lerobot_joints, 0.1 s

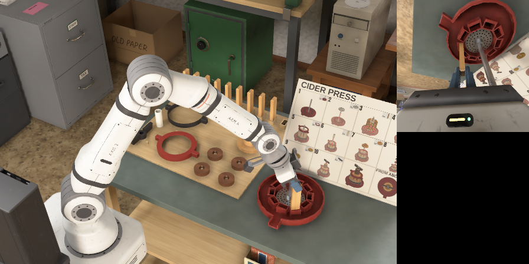R joints 47 27 109 -9 17 15, 462 -447 136, 28 -37 -89, 80 60 0, 11. Torso joints 447. Base. Camera -603 -826 1303, 63 42 -65, 52 -85 -5
{"j1.pos": 47.0, "j2.pos": 27.2, "j3.pos": 109.0, "j4.pos": -9.4, "j5.pos": 16.8, "j6.pos": 14.7, "grip.pos": 10, "t1.pos": 447.2, "forward.pos": 0.0, "left.pos": 0.0, "turn_left.pos": 0.0}

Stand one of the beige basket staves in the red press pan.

{"j1.pos": 47.0, "j2.pos": 28.4, "j3.pos": 109.5, "j4.pos": -10.4, "j5.pos": 15.1, "j6.pos": 15.7, "grip.pos": 0, "t1.pos": 447.3, "forward.pos": 0.0, "left.pos": 0.0, "turn_left.pos": 0.0}
